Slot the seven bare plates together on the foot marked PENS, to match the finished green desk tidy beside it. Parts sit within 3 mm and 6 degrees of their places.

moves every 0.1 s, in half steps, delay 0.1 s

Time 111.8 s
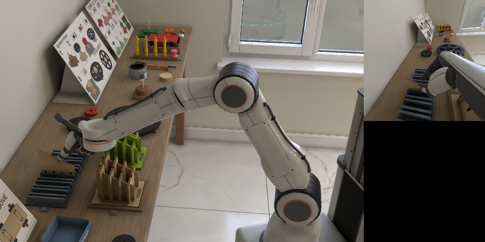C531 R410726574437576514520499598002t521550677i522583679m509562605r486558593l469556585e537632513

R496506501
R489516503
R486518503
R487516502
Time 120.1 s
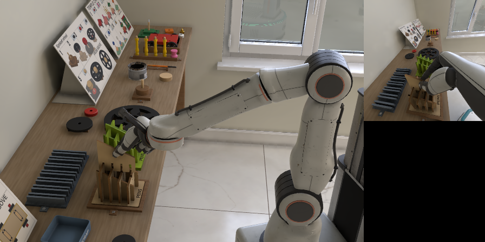C531 R457710556436576516522498598000t521556676i524576678m509564589r485561579l469559572e586619503

R500504500
R500510500
R500512500
R501510499
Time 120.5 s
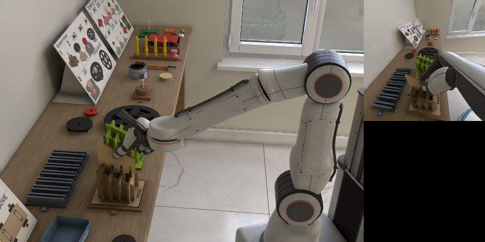C531 R457711556436576516522498598000t521556676i524576678m509564589r485561579l469559572e586619503

R503510500
R501512501
R500512500
R500510500
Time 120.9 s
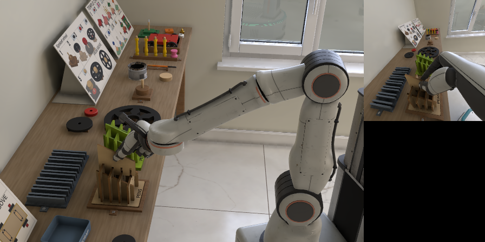C531 R457714556436576516522498598000t521556676i524576678m509564589r485561579l469559572e584619503

R501510499
R501510501
R500510500
R500510500
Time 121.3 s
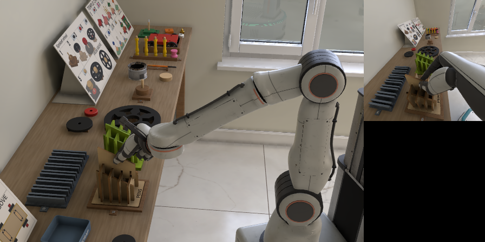C531 R457716556436575516522498598000t521556676i524576678m509564589r485561579l469559572e583619503

R501510499
R501510501
R500510500
R500510500
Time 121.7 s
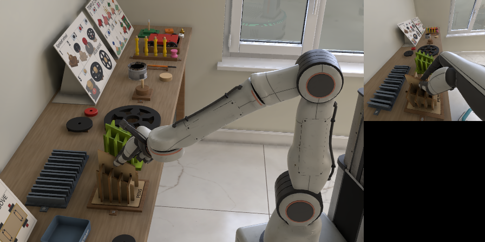C531 R457719556436576516522498598000t521556676i524576678m509564589r485561579l469559572e581619504

R501510499
R503510500
R500510500
R500512500
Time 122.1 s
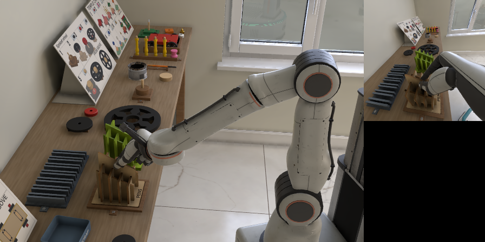C531 R457721556436576516522498598000t521556676i524576678m509564589r485561579l469559572e580619504

R500512500
R501510501
R501510501
R501510499
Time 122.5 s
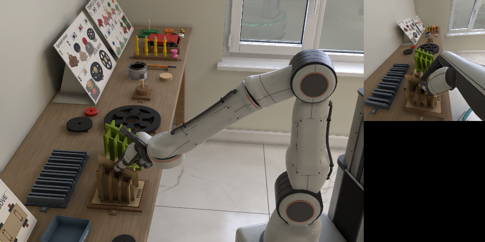C531 R457724556436576516522498598000t521556676i524576678m509564589r485561579l469559572e578619504

R501510499
R500510500
R501508501
R501504501
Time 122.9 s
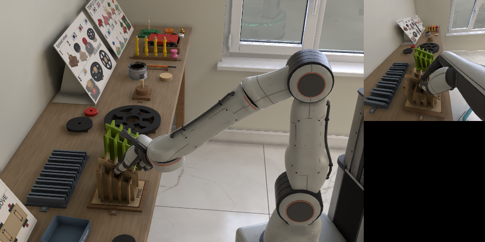C531 R457726556436575516522498598000t522556676i524576678m509564589r485561579l469559572e576619504

R500500500
Rt506531487i506468485
hold
hold
hold
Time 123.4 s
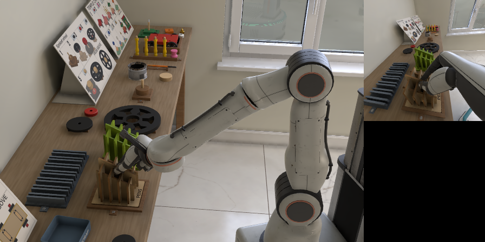C531 R457726556436575516522498598000t522556676i523576678m509564589r485561579l469559572e576619504

hold
Rt504521492i504479491
Rt501505498i501495498l500501500
Rt500499500i500501500l500500501
Rt500499500i499501500l500499500
Rt500498500i499501500l501499500
Rt500498500i499502500l501500500
Rt500494500i499508500m500500503r500499502l501500502
Rt500493500i499510499m500496506r501495505l502497504
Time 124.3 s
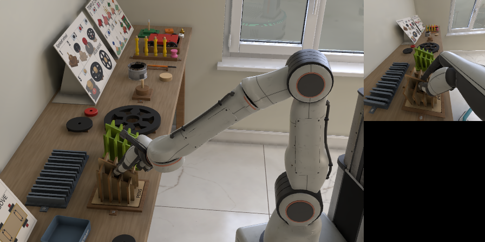C531 R457726556436576516522498598000t521552676i523579678m509564589r485561579l469559572e576619504

Rt500495500i499506500m500500508r500497509l501497507
Rm500497508r500499505l500499504
R500494500m500500509r500500503l500500503
R503478500m500500507r500500503l501500502
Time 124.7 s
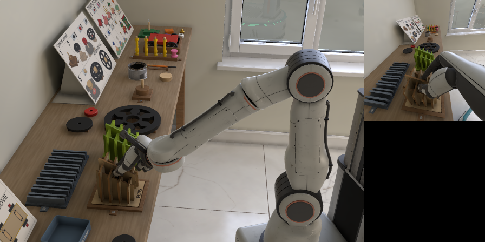C531 R457726556436576516522498598006t521546676i522587678m509561599r486557587l469556579e576619504

R503462500t501499501m500502505l501500502
R506444500500498503500t500500501r500500503l501500502
R511430500500494506500r500500503l501500502
R523414500500490508500t500501500r500500503l500500503
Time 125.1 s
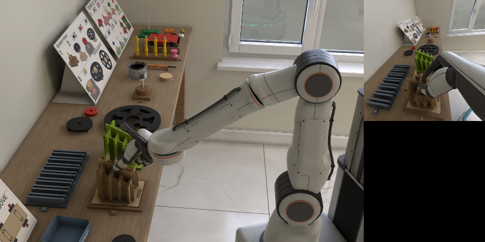C531 R457719556436575515521498598008t521546677i522587678m509562605r486557590l469556581e582619503

R530410501500486511500r500500503l500500502
R530416501500486514500l501500502
R525430500500490511500
R517446500500492508500
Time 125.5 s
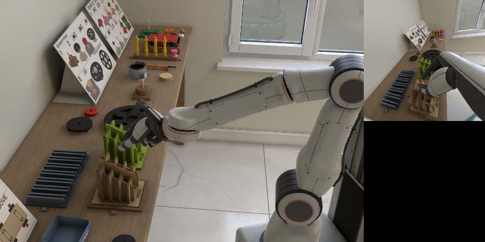C531 R462700556429570509513500599007t521546677i522587678m509562605r486557594l470556584e602621500

R510464501
R503484500
R500496500
R500500500501500501500
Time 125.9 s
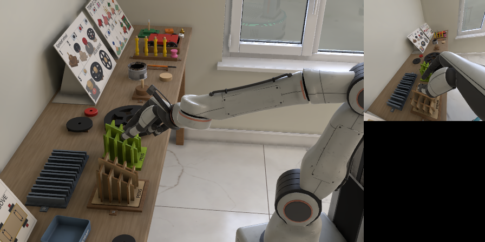C531 R465692556426567506509500600007t521547677i522587678m509562605r486557594l470556585e610624498

hold
hold
hold
hold
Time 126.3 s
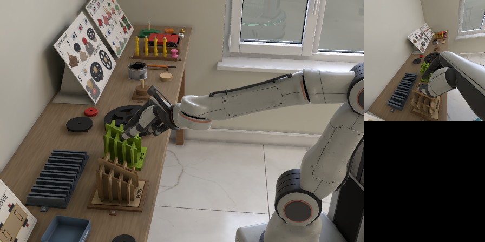C531 R465692556426566507509500600007t521547677i522587678m509562605r486557594l470556585e610624498

hold
hold
hold
hold
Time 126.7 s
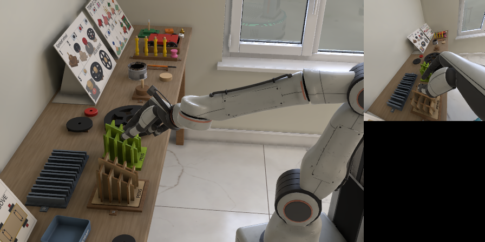C531 R465692556426566507509500600007t521547677i522587678m509562605r486557594l470556585e610624498

hold
hold
hold
hold
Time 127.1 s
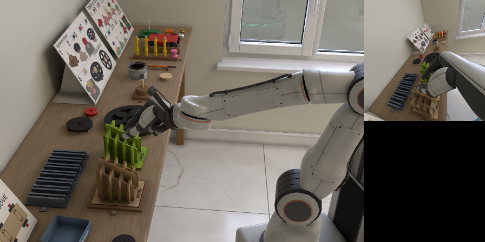C531 R465692556426566507509500600007t521547677i522587678m509562605r486557594l470556585e610624498

done
